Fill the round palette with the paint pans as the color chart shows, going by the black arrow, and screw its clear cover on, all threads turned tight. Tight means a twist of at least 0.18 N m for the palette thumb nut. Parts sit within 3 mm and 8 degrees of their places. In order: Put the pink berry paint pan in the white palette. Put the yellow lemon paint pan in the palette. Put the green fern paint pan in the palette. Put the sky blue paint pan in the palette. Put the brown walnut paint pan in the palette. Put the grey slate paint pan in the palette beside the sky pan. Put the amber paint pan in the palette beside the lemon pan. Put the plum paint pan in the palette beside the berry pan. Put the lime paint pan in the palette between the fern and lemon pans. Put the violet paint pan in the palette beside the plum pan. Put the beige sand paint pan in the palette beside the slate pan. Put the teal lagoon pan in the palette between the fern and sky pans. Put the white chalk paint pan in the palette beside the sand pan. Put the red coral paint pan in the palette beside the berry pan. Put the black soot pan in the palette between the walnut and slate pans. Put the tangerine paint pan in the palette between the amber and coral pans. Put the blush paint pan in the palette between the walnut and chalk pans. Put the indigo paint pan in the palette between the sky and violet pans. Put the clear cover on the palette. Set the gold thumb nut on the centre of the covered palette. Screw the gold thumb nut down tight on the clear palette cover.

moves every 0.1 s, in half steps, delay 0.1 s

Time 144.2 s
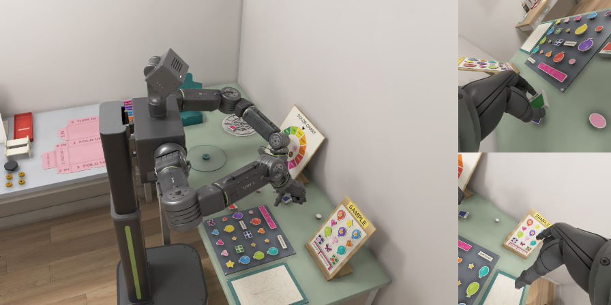C540 R558740481501600499597500526060t513489603i513588604m505536562r491533556l482533550e477699428 L558798556501600499485501599017t512481604i512441605m506462553r492465547l482465543e504739627

L512506492
hold
hold
hold
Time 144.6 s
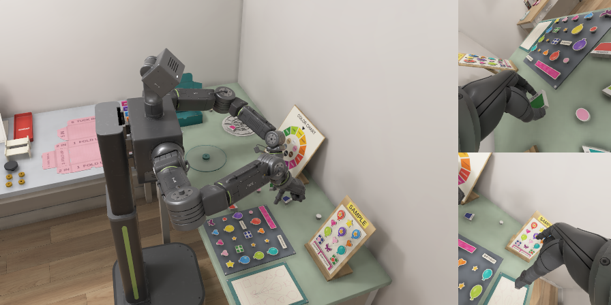C540 R560743483499600500596501528060t513489603i513588604m505536562r491533556l482533550e478699429 L558800558499600500483500598017t512481604i512441605m506462553r492465547l482465543e500739628

hold
hold
hold
hold
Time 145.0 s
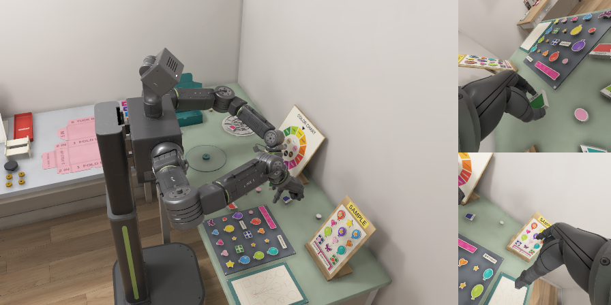C540 R558741483500600500596500528060t513489603i513588604m505536562r491533556l482533550e477699429 L557799559500600500483500598017t512481604i512441605m506462553r492465547l482465543e500739628

hold
hold
R512518521t500501500i500499500 L495494525500486500500
R533540539t500506501i500493501 L493492552500470500500
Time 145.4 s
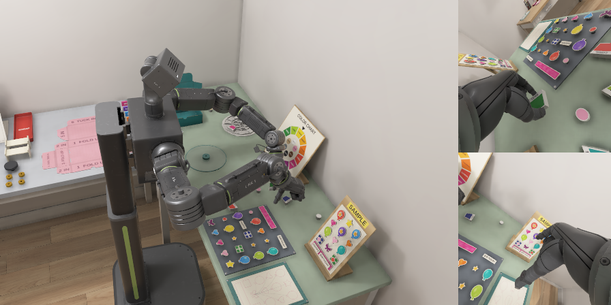C540 R559742483500600500596500528060t513489603i513588604m505536562r491533556l482533550e477699429 L557799558500600500483500598017t512481604i512441605m506462553r492465547l482465543e500739628

R558568565t500512501i500488501 L493490584500450500500
R573586582t500515501i500490500 L490488608500440500500e454454593
R583600595500502498500t500513500 L487484624498432500500e448444593
R586606599t500512500i500494499 L483484633498430500500
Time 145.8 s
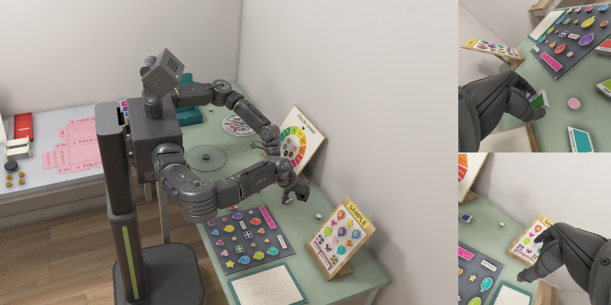C540 R567751491499600499596501527043t513500605i513575606m505536562r491533556l482533550e488695435 L557798569500600500461500592017t512481604i512441605m506462553r492465547l482465543e496735639

R587610602t500506500i500496500 L480484637498432500500
R590610600t500505500i500496500 L477486640500434500500
R592610601t500499500i500499500 L477488642500436502500
R588606598t500509499i500491499m500500499r500500499 L474490646500436502500e423472566
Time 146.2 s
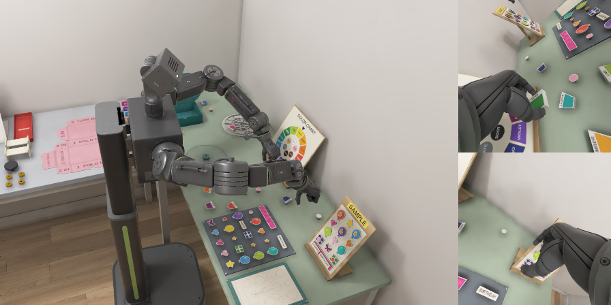C540 R581768506499600499596501527030t513511605i513570606m505536562r491533556l482533550e509691454 L554796591501600500429501571017t512481604i512441605m506462553r492465547l482465543e485726654

R578596588t500501500i500499500m501500500r500501500e591570602 L474490648500438502500
R563580572t500508499i500492499e569572580 L474490648500440500500
R541550547t500497500i500502500m500500501 L474490648500440500500
R520526522 L472492647502442500500
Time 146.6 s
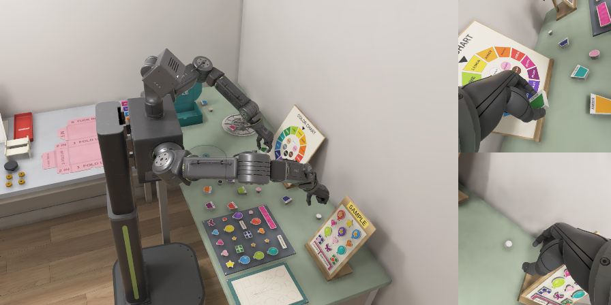C540 R595784521499600499596501527023t513515604i513565605m506536562r492534555l482533550e525700471 L551795615500600499409501542017t512481604i512441605m506462553r492465547l482465543e472722664

L474492648502442500500
Rr500499500 L474492648502442500500
L474492648502442500500
L476494648500440500500
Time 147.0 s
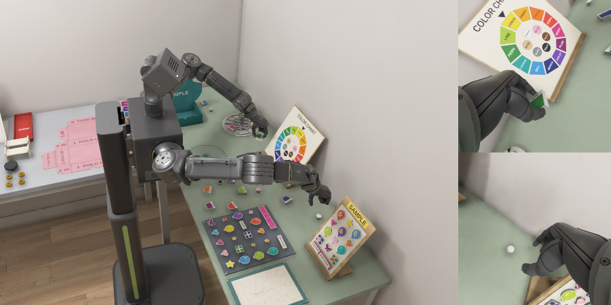C540 R597788524500600500596500527026t513513604i513566605m505536563r492534556l482533550e528703474 L546793640500600500401500510017t512481604i512441605m506462553r492465547l482465543e458723671

L478496649500440502500e456500513
L478500647500440502500
L480506647502440500500
L482514645502440500500
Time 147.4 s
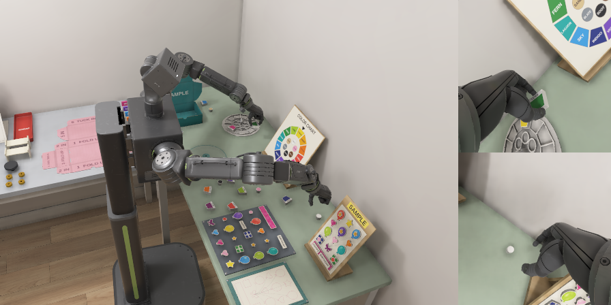C540 R597788524500600500596500527026t513512604i513566605m505536563r492533556l482533550e528703474 L543793664500600499403500477017t512481604i512441605m506462553r492465547l482465543e450724674

L485528644502440500500
L487540640502442500500
L491552631502446500500e537524489
L492560617502452500500e548528485
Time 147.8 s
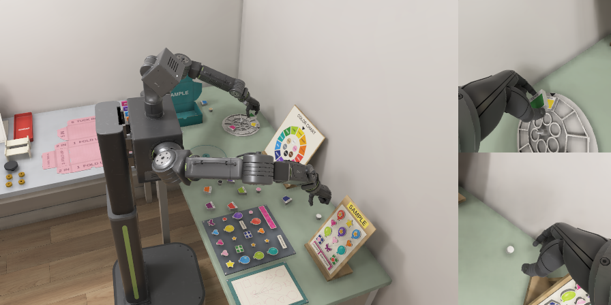C540 R597788524500600500596500527026t513512604i513566605m505536563r492533556l482533550e528703474 L540797688500600499416499446017t512481604i512441605m506462553r492465547l482465543e449726675

L495564585502464500500e546530483
L497560553502478500500e544528483
L499542524
L498522508502496498500
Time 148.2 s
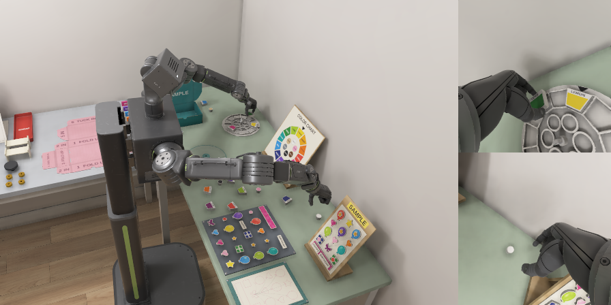C540 R598788524500600500596500527026t513512604i513566605m505536563r492533556l482533550e528703474 L539807704499600499430499429017t512481604i512441605m506462553r492465547l482465543e455731673

hold
hold
hold
hold
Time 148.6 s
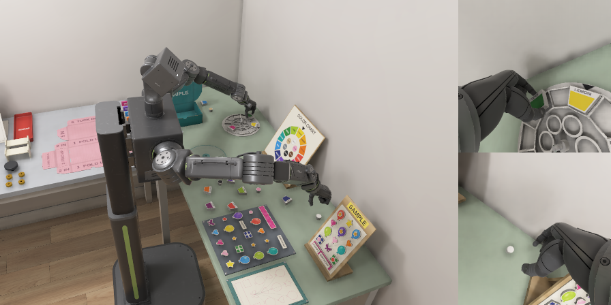C540 R597788524500600500596500527026t513512604i513566605m505536563r492533556l482533550e528703474 L539810705500600499431500427017t512481604i512441605m506462553r492465547l482465543e457732672

hold
L501498496
R496498497 L501498494
L499498494
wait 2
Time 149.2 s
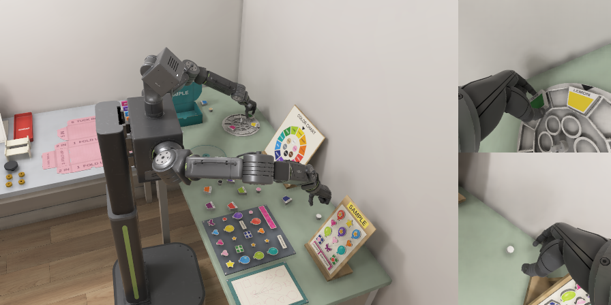C540 R597788524500600500596500527026t513512604i513566605m505536563r492533556l482533550e528703474 L539810705500600500431500427017t512481604i512441605m506462553r492465547l482465543e457732672

hold
L498500498500498500500
L498504498500496500500
L498508498
L498510498
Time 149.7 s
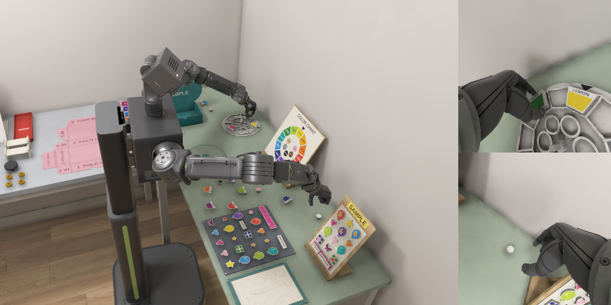C540 R597787524500600500596500527026t513512604i513566605m505536563r492533556l482533550e528703474 L539811705500600500432500427017t512481604i512441605m506462553r492465547l482465543e457732672

L498512500
L498510500
hold
L498502498
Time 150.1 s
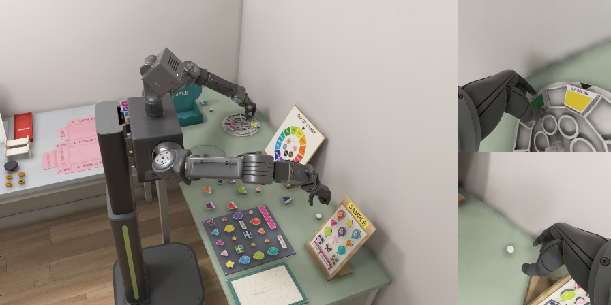C540 R597788524500600500596500527026t513512604i513566605m505536563r492533556l482533550e528703474 L539813705500600500433500426017t512481604i512441605m506462553r492465547l482465543e458733671

hold
hold
Lt501491498i502509498r500499500
Lt500497500i500503500
Lt500501500i500499500r500501500
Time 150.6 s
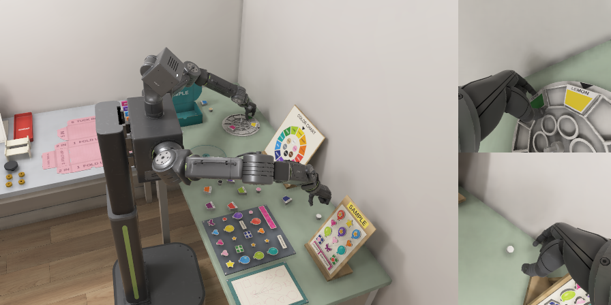C540 R597787524500600500596500527026t513512604i513566605m505536563r492533556l482533550e528703474 L539813705500600500433500426017t512481604i512441605m506462553r492465547l482465543e458733671

Lt500501500i500499500r500501500
L498498500t500502500i500498500
Lt500502500i500498500
Lt500502500i500497500
Lm500500501r500500501l500500501
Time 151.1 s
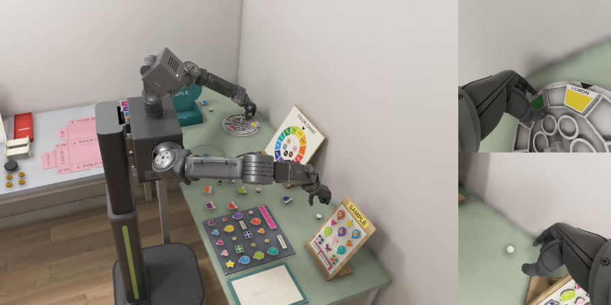C540 R597788524500600500596500527026t513512604i513566605m505536563r492533556l482533550e528703474 L539813705500600500433500426021t511484604i512438605m506462553r492466547l482465543e458733671

Lm500501503l500501502
Lr500500502
hold
hold
L496496497r500500501
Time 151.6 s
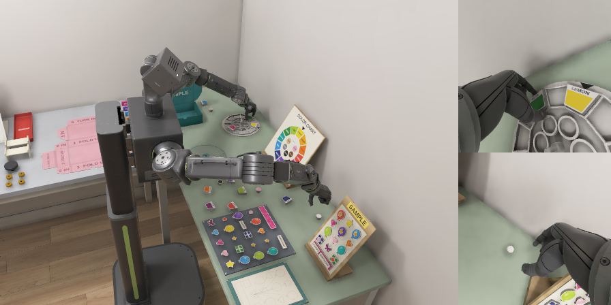C540 R597788524500600500596500527026t513512604i513566605m505536563r492533556l482533550e528703474 L539813705500600500433500426022t511484604i512436605m506463556r492466549l482466544e458733671

L496492497
L498486498
L498478498t501501500m500500501l500500501
L498470498m500500503r500500502l501501503
L492456500502496500500m500500505r500500503
